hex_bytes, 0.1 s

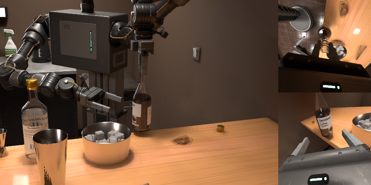R -92 477 1241, 93 17 -33, -33 0 -94, 110. L 22 323 1196, 0 100 0, 24 0 -97, 26. Camera 582, 1 32 95, 100 -3 0

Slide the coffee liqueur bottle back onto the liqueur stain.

8008008008008008000008438477FC8077FF716FFF
